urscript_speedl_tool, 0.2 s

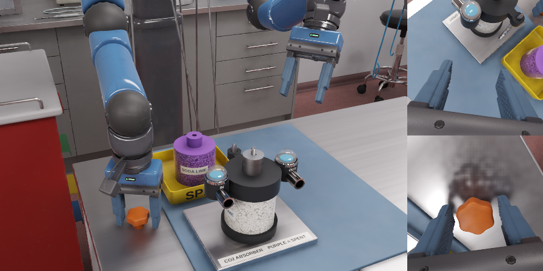R -124 536 638, 0 100 0, -99 0 11, 58. L 191 332 767, -27 84 -48, -88 0 48, 59. Base. Camera 555, 0 49 87, 100 0 0

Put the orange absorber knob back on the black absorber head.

speedl(in_tool([-0.003, 0.001, 0.002, 0.00, 0.00, 0.00]), a=5) # right
rq_move(179) # right
speedl(in_tool([0.000, 0.000, 0.000, 0.00, 0.00, 0.00]), a=5) # left
rq_move(96) # left
set_base([0.000, 0.000, 0.00])
